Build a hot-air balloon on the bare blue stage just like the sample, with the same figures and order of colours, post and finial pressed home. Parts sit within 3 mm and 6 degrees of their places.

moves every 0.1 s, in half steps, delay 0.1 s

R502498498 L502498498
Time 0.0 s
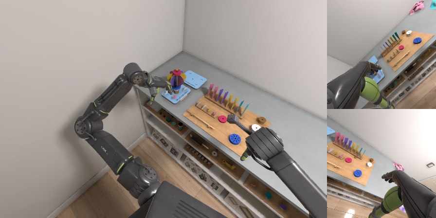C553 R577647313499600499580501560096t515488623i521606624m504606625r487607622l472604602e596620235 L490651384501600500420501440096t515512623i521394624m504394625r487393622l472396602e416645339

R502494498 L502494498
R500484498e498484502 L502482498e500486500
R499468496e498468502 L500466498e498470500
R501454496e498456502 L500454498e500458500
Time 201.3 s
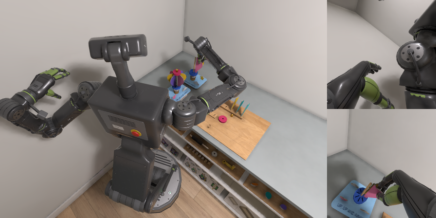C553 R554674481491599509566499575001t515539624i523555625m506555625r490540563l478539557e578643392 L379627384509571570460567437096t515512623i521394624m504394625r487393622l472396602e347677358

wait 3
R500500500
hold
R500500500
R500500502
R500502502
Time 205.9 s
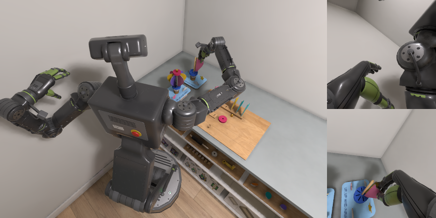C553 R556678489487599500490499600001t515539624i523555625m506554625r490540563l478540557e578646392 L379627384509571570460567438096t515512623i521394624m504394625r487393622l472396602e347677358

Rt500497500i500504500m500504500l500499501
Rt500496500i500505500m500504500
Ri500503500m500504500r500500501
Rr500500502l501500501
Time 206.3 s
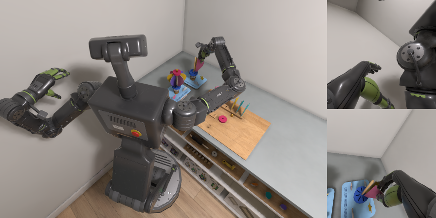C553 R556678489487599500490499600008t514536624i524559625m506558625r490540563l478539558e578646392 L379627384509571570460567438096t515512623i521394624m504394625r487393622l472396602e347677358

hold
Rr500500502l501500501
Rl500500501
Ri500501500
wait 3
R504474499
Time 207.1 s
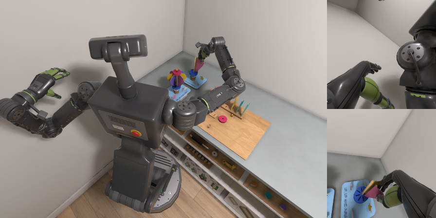C553 R556678489487599500490499600011t515534624i524560625m506560625r491540566l479539559e578646392 L379627384509571570460567438096t515512623i521394624m504394625r487393622l472396602e347677358

R510448497500498500500
R518436483500496500500
R530446466498492500500
R545474443498486502500
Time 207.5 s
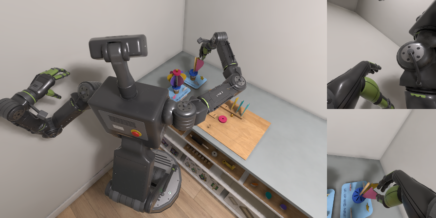C553 R558669487487599500489499599011t515534624i524560625m506560625r491540566l479539559e579642392 L379627384509571570460567437096t515512623i521394624m504394625r487393622l472396602e347677358

R554504424500480502500
R561520413500478502500
R561520413498476502500
R559520413496476503500
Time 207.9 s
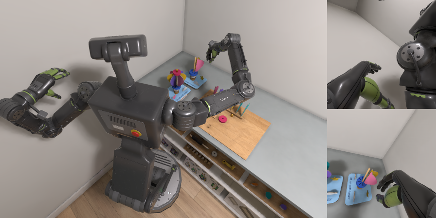C553 R569668473486599498476499597011t515534624i524560625m506560625r491540566l479539559e586644380 L379627384509571570460567438096t515512623i521394624m504394625r487393622l472396602e347677358

R557520416498478502500e523504434
R557520416498478502500e519502435
R557518416496478503500e514498444
R557518416496476503500
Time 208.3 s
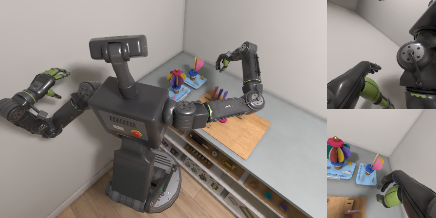C553 R582672454485599494460499592011t515534624i524560625m506560625r491540566l479539559e591645365 L379627384509571570460567438096t515512623i521394624m504394625r487393622l472396602e347677358

R557520416498476502500
R557522417498478500500
R559520417498478500500
R557518417496478503500
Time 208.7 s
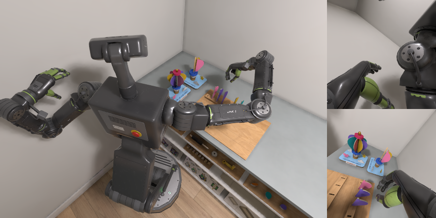C553 R595677435485598491445499583011t515534624i524560625m506560625r491540566l479539559e593645354 L379627384509571570460567438096t515512623i521394624m504394625r487393622l472396602e347677358

R557520417496478503500
R554524420496478501500
R549530429496480501500
R530544455498486500500
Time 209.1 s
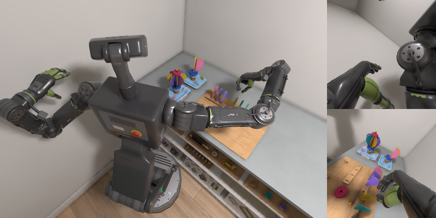C553 R608681417485598487432500573011t515534624i524560625m506560625r491540566l479539559e593645348 L379627383509571570460567438096t515512623i521394624m504394625r487393622l472396602e347677358

R514556482
R504552497
R498540502
R498522502
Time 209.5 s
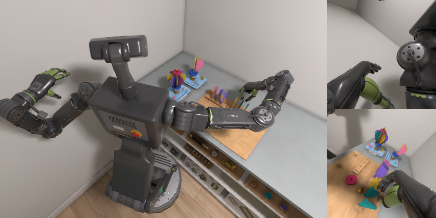C553 R612692410485598485427499569011t515534624i524560625m506560625r491540566l479539559e593648346 L379627383509571570460567438096t515512623i521394624m504394625r487393622l472396602e347677358

R498506502
hold
hold
hold
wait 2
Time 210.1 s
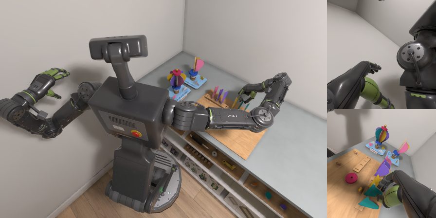C553 R612695410486598485427500569011t515534624i524560625m506560625r491540566l479539559e593649346 L379627383509571570460567438096t515512623i521394624m504394625r487393622l472396602e347677358

hold
hold
R499498504
R497498505
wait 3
Rt500505500i500496500m500495500
hold
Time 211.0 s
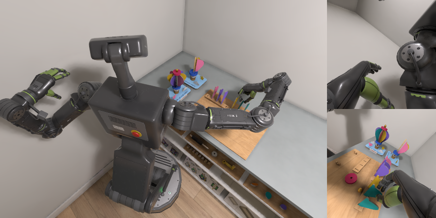C553 R612695411486598485428500569011t515534624i524560625m506560625r491540566l479539559e593649346 L379627383509571570460567438096t515512623i521394624m504394625r487393622l472396602e347677358

Rt500505500i500495500m500495500
Rt500505500i500495500m500495500
R500488502t500501500i500495500m501500500
R500470502t501503499i500499500m500499499
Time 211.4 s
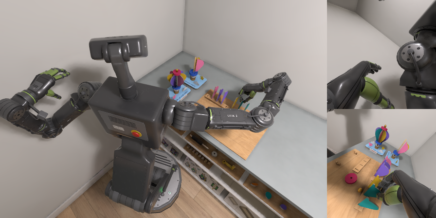C553 R612695411486598485428500569001t515539625i524555626m506554626r491540566l479539559e593649346 L379627383509571570460567438096t515512623i521394624m504394625r487393622l472396602e347677358

R498446500t501505498m500498499r500500499l500501499
R496424501r500500498l500501498e502474498
R486412500500508500500i499499499
R468408500500520500500i499498499r499500498
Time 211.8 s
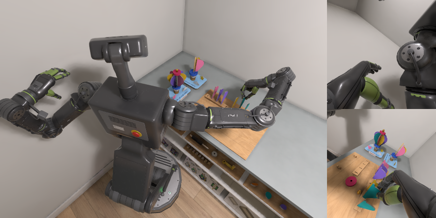C553 R612684411486598485428500569000t515540625i524555626m507554626r491540565l478539558e593645346 L379627383509571570460567438096t515512623i521394624m504394625r487393622l472396602e347677358

R456412500500530500500
R447420499502534500500
R446430503502536500500
R445438510502538500500
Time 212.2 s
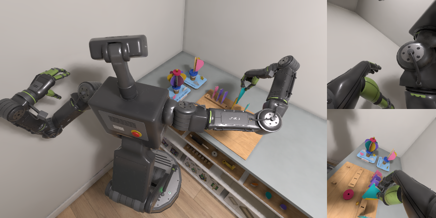C553 R603666411484598489442500582000t515540624i523555626m507554626r490540563l478540557e593640336 L379627383509571570460567438096t515512623i521394624m504394625r487393622l472396602e347677358

R446446519502536500500
R446456532502536500500
R445468544502538502500
R447480556502538502500
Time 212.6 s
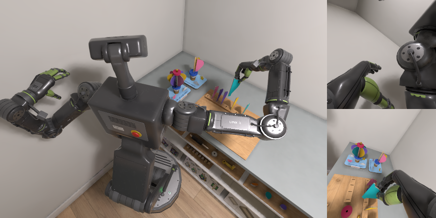C553 R592654414483598495467499594000t515540624i523555626m507554626r490540563l478540557e592637330 L379627383509571570460567438096t515512623i521394624m504394625r487393622l472396602e347677358

R446490564500536500500
R445496570500536498500
R445498572502536498500
R445500572502538500500e504504562
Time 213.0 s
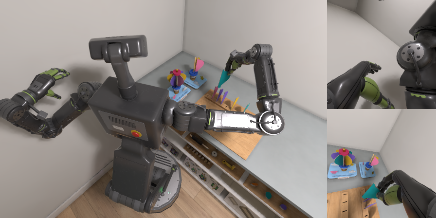C553 R580651427484599500494499600000t515540624i523555626m507554626r490540563l478540557e594638337 L379627383509571570460567438096t515512623i521394624m504394625r487393622l472396602e347677358

R445500572502538500500e502498572
R447500572502536500500
R453506571500536498500
R463512572500538498500
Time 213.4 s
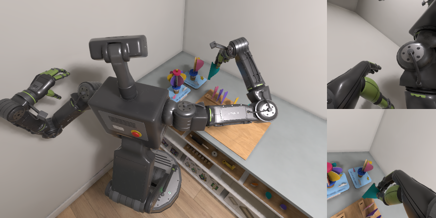C553 R568652442485599505521498598000t515540624i523555626m507554626r490540563l478540557e594639352 L379627383509571570460567438096t515512623i521394624m504394625r487393622l472396602e347677358

R477522572500538498500t499503499l501500499
R491534570500536500500
R501544568502536498500
R509552569500536498500
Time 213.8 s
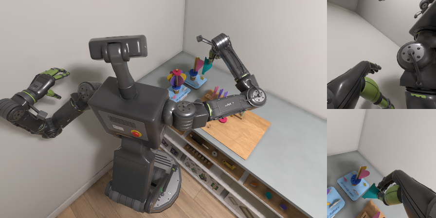C553 R563656457489599508547498588000t515539624i523555626m507554626r490540563l479540557e590640370 L379627384509571570460567438096t515512623i521394624m504394625r487393622l472396602e346677358

R501552568500530498500
R484548563500522498500
R471540552502512498500
R465530541502506500500
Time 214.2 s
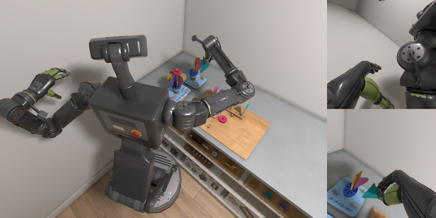C553 R562667472492599510565497576000t514539625i523555626m507554626r490540563l479540557e584644383 L379627384509571570460567438096t515512623i521394624m504394625r487393622l472396602e346677358

R471518526
R487506510500500500500
hold
R502498500
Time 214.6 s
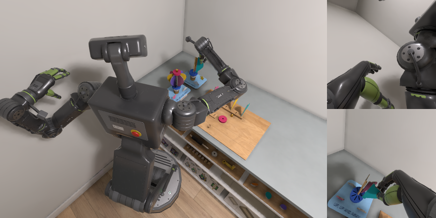C553 R556672478493599511567497574000t514539625i523555626m507554626r490540563l479540557e580646390 L379627384509571570460567437096t515512623i521394624m504394625r487393622l472396602e346677358

hold
hold
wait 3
R502500498
R504500497e505492493
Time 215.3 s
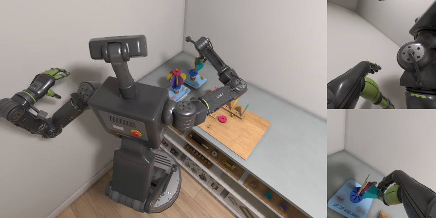C553 R556672478493599511567497574000t514539625i523555626m507554626r490540563l479540557e579646390 L379627384509571570460567438096t515512623i521394624m504394625r487393622l472396602e346677358

R504500497e503494495
hold
hold
R493504507503496495500t501504499r500501500
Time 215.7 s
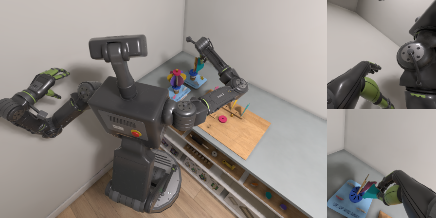C553 R557672478493599511567497574000t514539625i523555626m507554626r490540563l479540557e580645389 L379627384509571570460567438096t515512623i521394624m504394625r487393622l472396602e347677358

R485510512507494491500
R489508510505496493500
R497502505
hold
